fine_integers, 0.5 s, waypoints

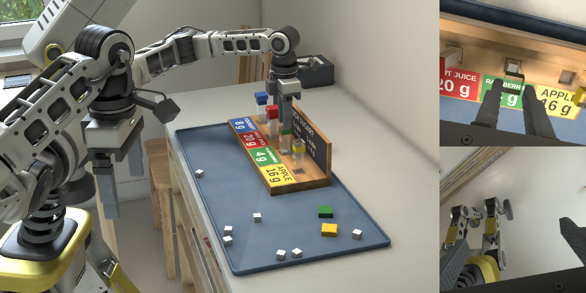R 260 -292 1177, 0 0 -100, 0 -100 0, 110. L 444 403 976, 0 0 -100, 38 -93 0, 25. Base. Camera 548 -1032 1624, -17 88 -45, 99 16 -6
26042,-29219,117741,-31413,-3,-3,11000,44432,40298,97609,30824,6043,-19,2513,0,0,0

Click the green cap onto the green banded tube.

26042,-29218,117740,-31412,-2,-2,11000,46072,36656,98999,30843,5916,-10,5424,11,7,-1
